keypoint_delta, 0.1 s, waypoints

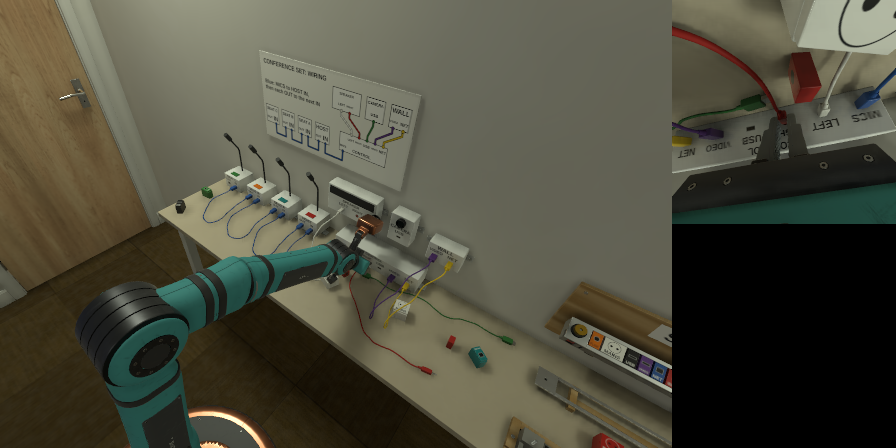R 134 839 773, 43 70 57, -79 -1 61, 11. Base. Camera 880, 3 65 76, 100 -5 0

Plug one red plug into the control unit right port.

R506501508491498507508498493 B500500500
